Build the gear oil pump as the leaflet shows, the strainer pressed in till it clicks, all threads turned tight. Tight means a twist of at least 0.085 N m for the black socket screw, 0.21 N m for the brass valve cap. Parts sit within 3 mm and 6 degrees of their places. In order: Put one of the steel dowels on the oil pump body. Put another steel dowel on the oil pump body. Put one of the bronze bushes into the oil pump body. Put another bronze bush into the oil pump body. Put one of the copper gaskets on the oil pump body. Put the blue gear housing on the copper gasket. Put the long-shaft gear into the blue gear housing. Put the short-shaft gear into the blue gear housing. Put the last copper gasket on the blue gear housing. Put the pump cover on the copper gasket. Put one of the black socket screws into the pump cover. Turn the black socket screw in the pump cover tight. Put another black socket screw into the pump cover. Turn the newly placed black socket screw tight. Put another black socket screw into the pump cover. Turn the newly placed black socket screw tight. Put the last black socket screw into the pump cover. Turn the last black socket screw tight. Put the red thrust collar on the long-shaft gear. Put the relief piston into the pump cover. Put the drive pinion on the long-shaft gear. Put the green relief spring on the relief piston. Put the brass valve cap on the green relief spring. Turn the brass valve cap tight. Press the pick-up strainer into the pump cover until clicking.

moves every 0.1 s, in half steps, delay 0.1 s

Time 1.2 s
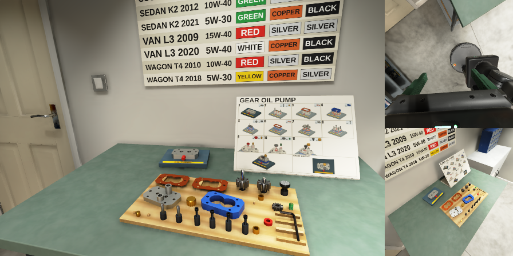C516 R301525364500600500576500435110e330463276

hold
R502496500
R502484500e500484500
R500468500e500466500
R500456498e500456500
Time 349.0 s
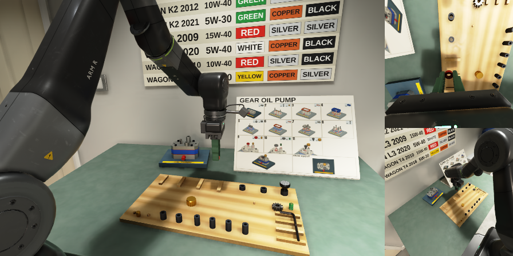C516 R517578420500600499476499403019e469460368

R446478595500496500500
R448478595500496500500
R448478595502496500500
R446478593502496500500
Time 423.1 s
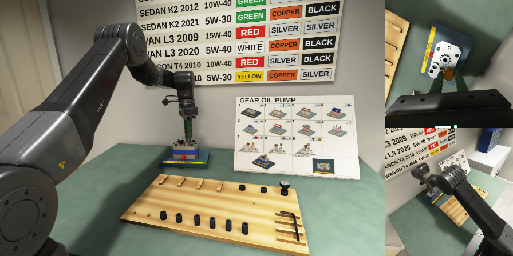C516 R495579479500600500473500596028e459490399

hold
R498498496500526500500
R498498496500570500500
R500498498500600500500
R500498498500610500500
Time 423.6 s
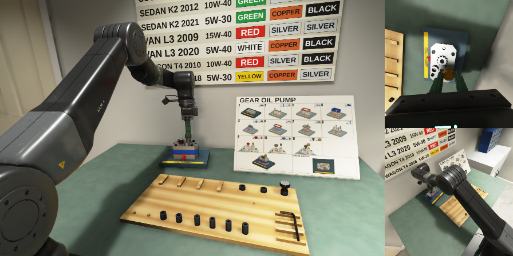C516 R495579479500600500506500600028e459490399

R500498498500612500500
R500498498500612500500
R500498498500612500500
R500498498500610500500
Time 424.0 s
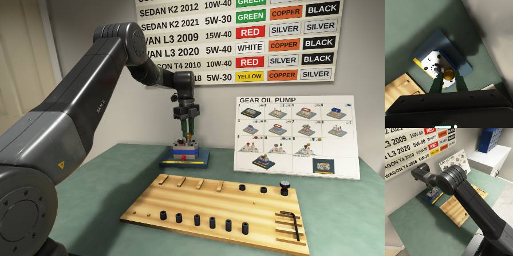C516 R495579479500600500578500562028e459490399

R500498498500610500500
R500498498500612500500
R500498498500612500500
R500498498500612500500
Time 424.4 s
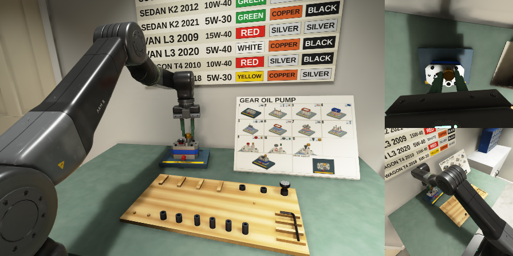C516 R495579479500600500599500484028e459490399

R500498498500612500500
R502498498500610500500
R502498498500610500500
R502498498500612500500
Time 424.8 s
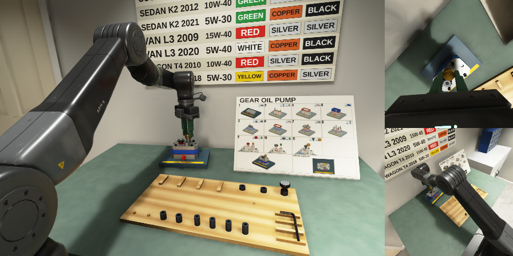C516 R495579479500600500555500416028e458490399

R502498498500612500500
R502498498500612500500
R502498498500612498500
R502498496500612498500
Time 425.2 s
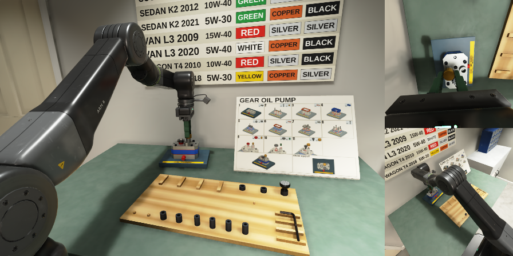C516 R495579479499600500474500403028e459490399

R502498496500610500500
R500498496500610500500
R500498496500612500500
R500498498500612500500
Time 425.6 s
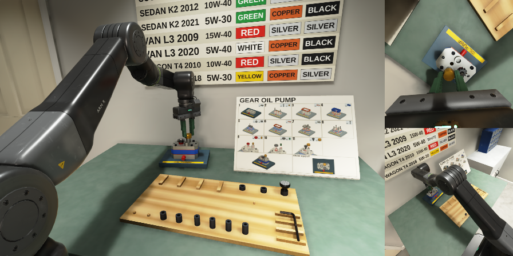C516 R495579479500600500411500454027e459490399

R500498498500586500500
R500498498500542500500
hold
hold
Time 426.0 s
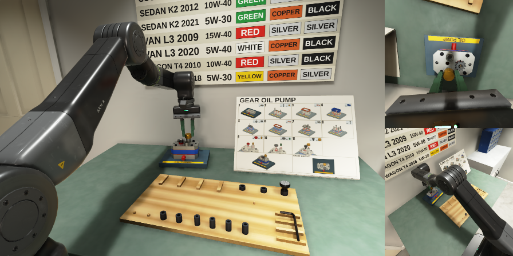C516 R495579479500600501400500502027e459490399

R500498496500500500510
R500498496500500500508
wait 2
R500498498
hold
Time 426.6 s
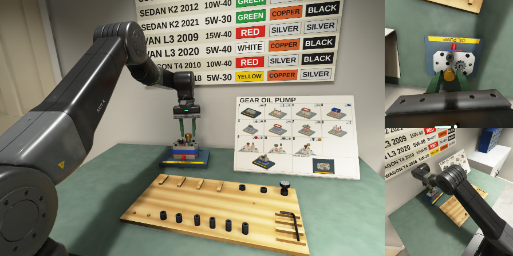C516 R495579479500600501400500502035e459490399

R498500498500492500500
R498498498500456500500
R500498498500418500500
R500498498500400500500
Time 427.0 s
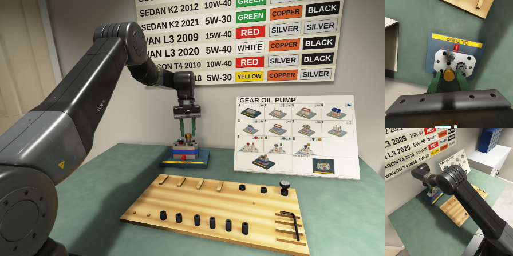C516 R495579479500600500402500480035e459490399

R500498498500396500500
R498498498500394500500
R498498498500394500500
R498498498500396500500
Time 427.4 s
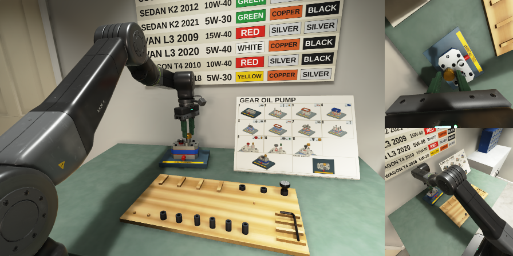C516 R495579479500600500445500417035e459490399

R500498498502396500500
R500498498502394500500
R500498498500394498500
R498498498500396498500
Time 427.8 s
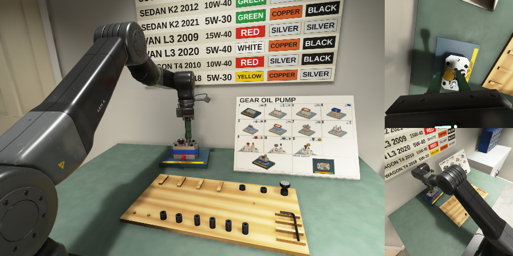C516 R495579479500600501520501402035e459490399

R498498498500396500500
R500498498500396500500
R500498498500396500500
R500498498500396500500
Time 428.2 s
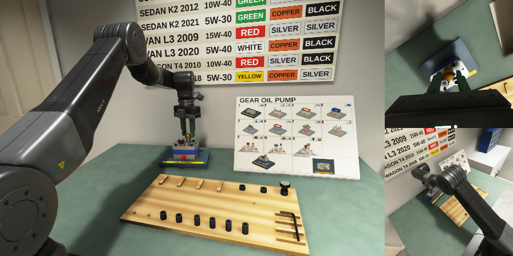C516 R495579479500600500583500445035e459490399

R500498498500394500500
R498498498500394500500
R498498498500396498500
R498498498500396498500
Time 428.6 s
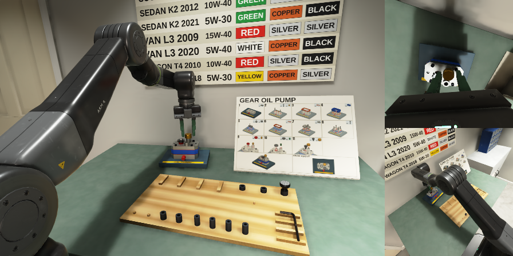C516 R495579479500600500598500520035e459490399

R500498498500396500500
R500498498500394500500
R500498498500394500500
R498498498500396500500
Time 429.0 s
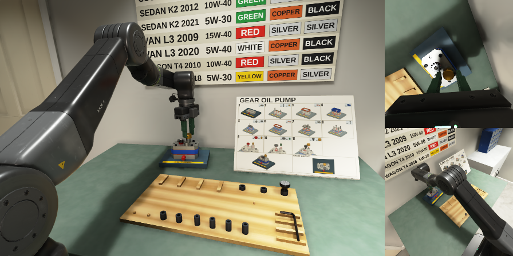C516 R495579479500600500554500584035e459490399

R498498498500396500500
R498498498502396500500
R500498498502402500500
R500498498500438500500
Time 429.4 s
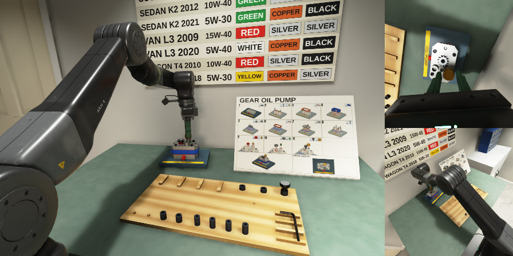C516 R495579479500600500480500598035e459490399

hold
hold
hold
R500498496500500500465
hold
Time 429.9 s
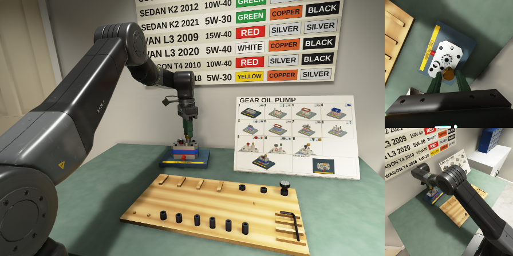C516 R495579479500600500463500593035e459490399

hold
hold
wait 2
R500498496500524500500
R500498496500566500500
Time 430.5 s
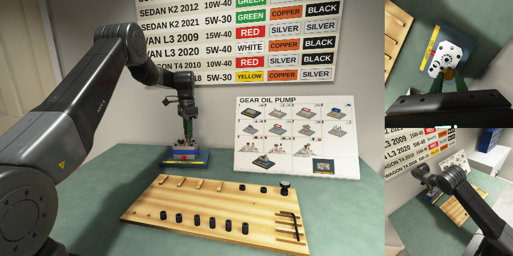C516 R495579479500600500463500593028e459490399

R500498496500596500500
R500498498500606500500
R500498498500606500500
R500498498500606500500
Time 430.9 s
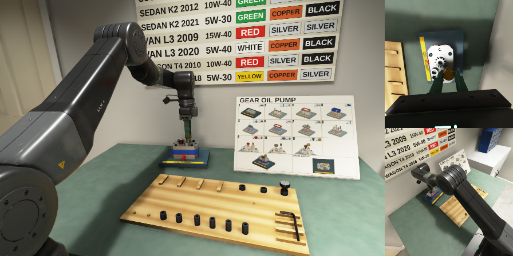C516 R495579479500600500523500597027e459490399

R500498498500606500500
R500498498500606500500
R500498498500606500500
R500498498500606500500
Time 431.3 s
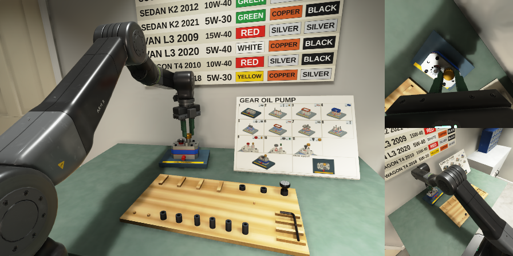C516 R495579479500600501585500552027e459490399

R500498498500606500500
R500498498500606500500
R500498498500606500500
R500498498500606500500
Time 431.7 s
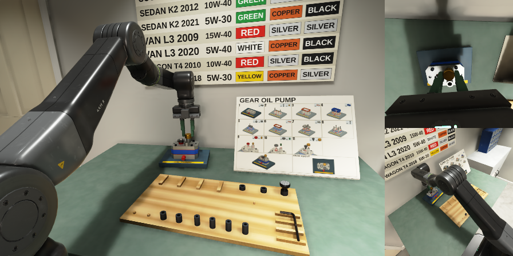C516 R495579479500600500597500475027e458490399

R500498498500604500500
R502498498500604500500
R502498498500606500500
R502498498500606500500
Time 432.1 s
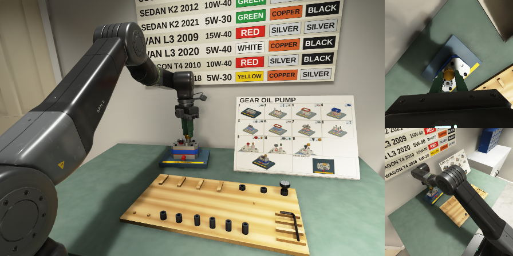C516 R495579479500600500551500414027e458490399

R502498498500606500500
R502498498500608500500
R500498496500586500500
R498498498500542500500
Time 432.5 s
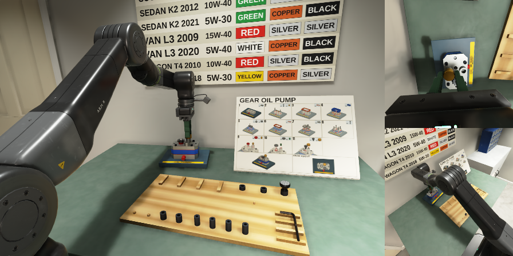C516 R495579479500600500475500403029e459490399

hold
hold
R498500498500544500500
R498500498500578500500
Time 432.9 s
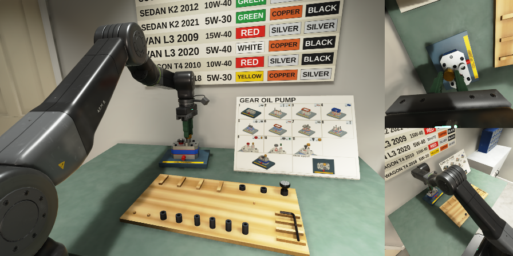C516 R495579479500600500458500409027e459490399

R500498498502560500500
R500498498502524500500
hold
hold
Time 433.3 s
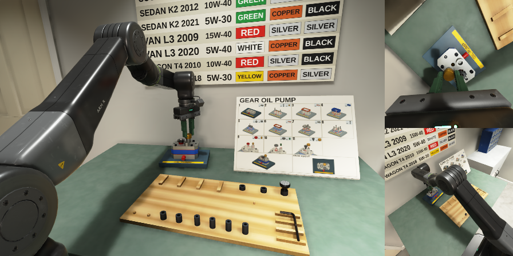C516 R495579479500600501427500432028e459490399

R500498498500542500500
R500498498500578500500
R500498498500560500500
hold
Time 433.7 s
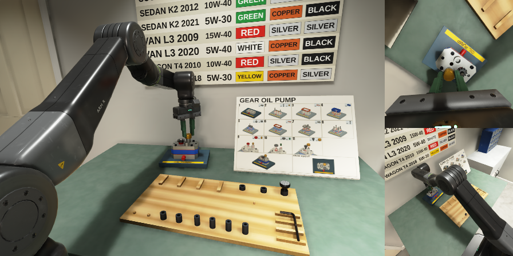C516 R495579479500600500411500455028e459490399

hold
hold
R500498500500544500500
R500498500500580500500
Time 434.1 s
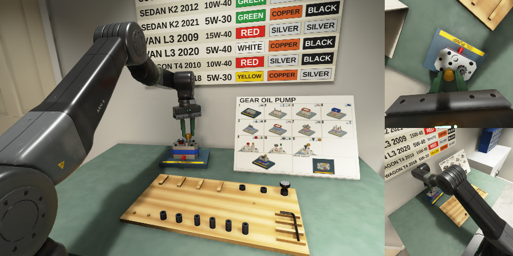C516 R495579479500600500407500463028e459490399

R500498498500562500500
hold
hold
hold
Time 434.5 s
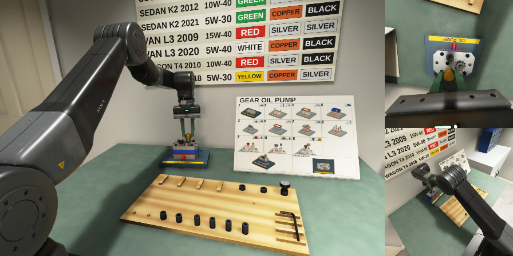C516 R495579479499600500400499501028e459490399

R500498498500502498510
R500498498500502498508
hold
hold
R500500498500502500500
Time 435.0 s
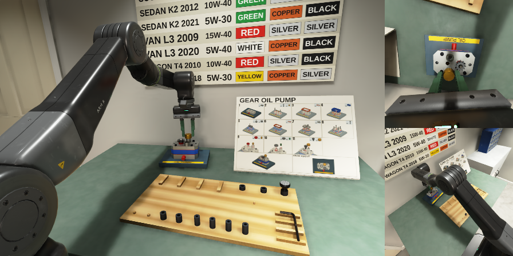C516 R495579479500600501400500501037e459490399

hold
hold
hold
R498474498500500500507
R500448496
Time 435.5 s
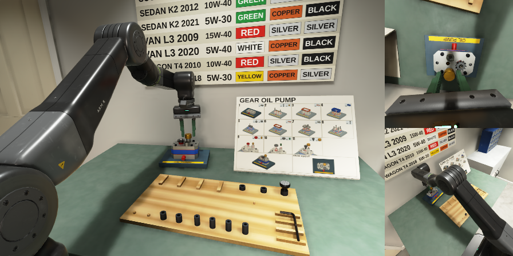C516 R495579479500600500400500502035e459490399

R509422487
R521414474
R543438450
R562474428
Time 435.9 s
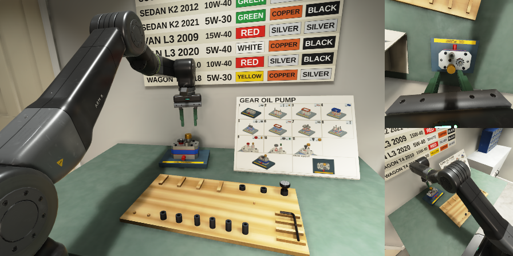C516 R497565477500600501400500502042e459483395

R571500419500502500500
R571514419
R571520419
R571520417
